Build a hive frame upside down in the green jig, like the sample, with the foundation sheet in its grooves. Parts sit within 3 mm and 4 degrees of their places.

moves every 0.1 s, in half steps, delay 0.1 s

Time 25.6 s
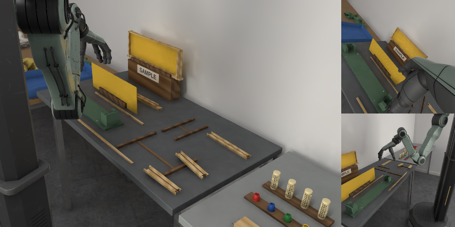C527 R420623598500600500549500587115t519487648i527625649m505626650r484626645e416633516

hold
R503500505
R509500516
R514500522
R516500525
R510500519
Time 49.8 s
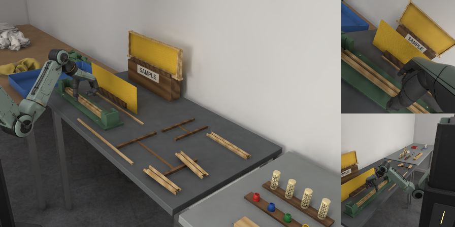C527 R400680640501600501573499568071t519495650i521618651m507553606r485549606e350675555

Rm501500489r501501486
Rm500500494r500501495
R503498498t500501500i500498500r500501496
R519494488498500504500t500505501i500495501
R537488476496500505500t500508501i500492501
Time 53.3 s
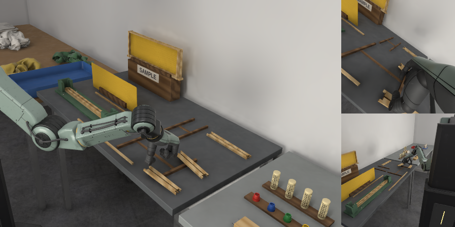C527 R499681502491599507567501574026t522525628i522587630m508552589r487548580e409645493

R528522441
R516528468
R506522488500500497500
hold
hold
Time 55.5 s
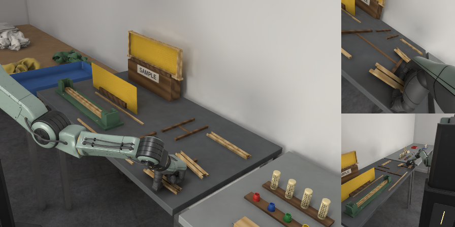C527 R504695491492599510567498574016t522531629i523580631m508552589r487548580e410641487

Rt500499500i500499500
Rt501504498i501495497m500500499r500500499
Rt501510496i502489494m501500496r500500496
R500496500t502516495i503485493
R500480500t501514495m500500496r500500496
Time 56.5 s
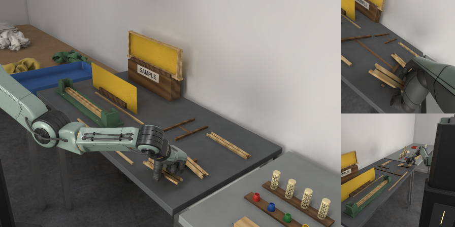C527 R504684491492599509567498574012t522534628i523578630m508552580r487549572e411640487

Rm500500497r500501497
hold
R500498500m500501498r500501497
R500490500e500490500
R500476500e500476500
R500460500e500464500
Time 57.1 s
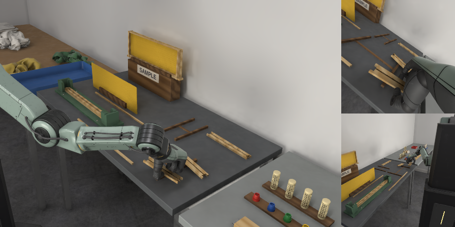C527 R504683491492599510567498574013t522534628i523578630m508553577r486551568e411637487

R500450500e500458500
R500452500e500458500
R500460500e500460500
R500462500e500462500
R500462500e500462500
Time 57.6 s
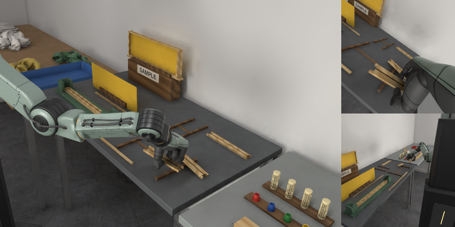C527 R504670491492599509567498574013t522534628i523578630m508553577r486551568e411626487

R497466500e498464501
R497478500e498466501
hold
hold
hold
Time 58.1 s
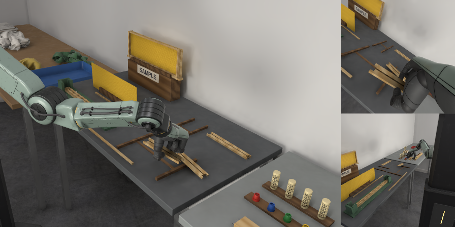C527 R503665491492599509567498575013t522534628i523578630m508553577r486551568e411620487

hold
hold
R494496515495500496500
R486494531490500493500
R478494544487502490500
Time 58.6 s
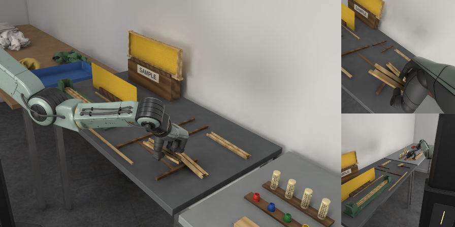C527 R503664493494600507567499575013t522534628i523578630m508553577r486551568e408624490

R473490551486502488500
R470490556485500487500
R466490564482500486500
R462490569481502485500
R459488574478502481500
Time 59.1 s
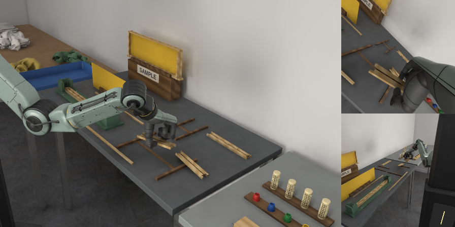C527 R495661508507599491568502573013t522534628i523578630m508553577r486551568e396641503

R452486579477502480500
R447484586476502478500
R445484590475504477500
R444486591473504478500
R444486591473502478500
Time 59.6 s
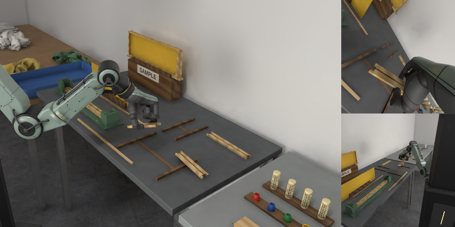C527 R482657530528591468571503570013t522534628i523578630m508553577r486551568e377654520

R444484588475502477500
R443486584476502475500
R443488581477502477500
R445488580476502478500
R447488578476502478500
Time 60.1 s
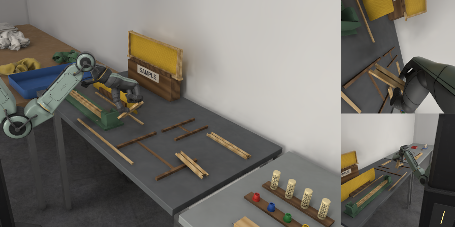C527 R466652553545572447573503568013t522534628i523578630m508553577r486551568e359660531

R447490578476500475500
R445492577476500475500
R444492575473502475500
R444494575473502475500
R447496573475502474500
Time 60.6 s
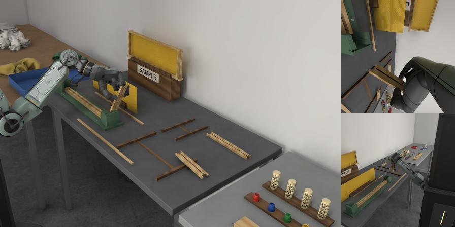C527 R452648575559544432575502566013t522534628i523578630m508553577r486551568e348661536

R451498568475502474500
R452502562475500474500
R455506557475500474500
R464512548475502474500
R470514540476502475500
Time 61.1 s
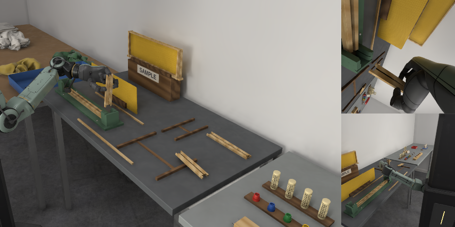C527 R438647592565511425575498566013t522534628i523578630m508553577r486551568e342661541

R479520526483500481500
R490526513490500490500
R497522502495500496500
hold
hold
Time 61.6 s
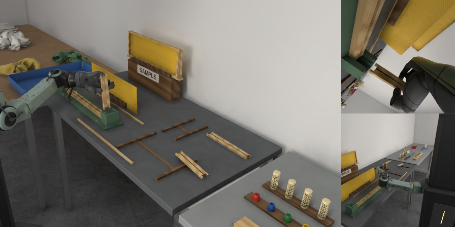C527 R434652597565493425575497566013t522534628i523578630m508553577r486551568e341661542

R500500500
hold
R503500500
R506502501
R506506501499498498500
R503512500
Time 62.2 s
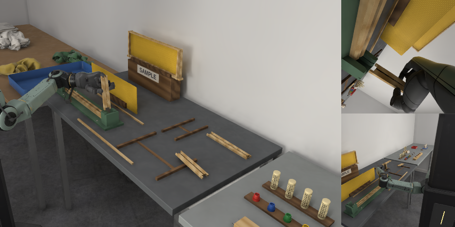C527 R435652598565494425575497566013t522534628i523578630m508553577r486551568e342661542

R499516498
R499516498
R500518500497500500500
R502520499
R502518496500500500500
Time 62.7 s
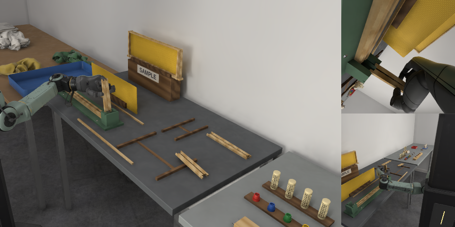C527 R435657597566492425575497566013t522534628i523578630m508553577r486551568e341661541

R504518495503500500500
R505516494504500502500
R505514494504500505500
R505512494504500505500
R504512495505500504500
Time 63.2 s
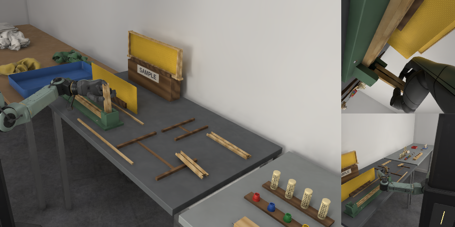C527 R437662596566495425575497566013t522534628i523578630m508553577r486551568e341661540

R502510496
R502506499502500503500
R502506499505500504500
R500504500506500505500
R500506500506500505500
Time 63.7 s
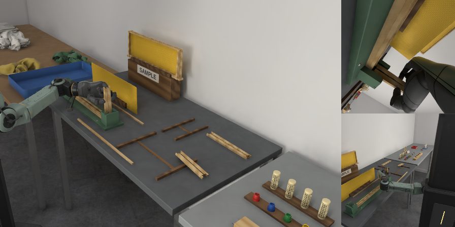C527 R437664595566500425575497566013t522534628i523578630m508553577r486551568e341661540

R500508500
R502512499501500502500
R502512499
R500508497
R500506497
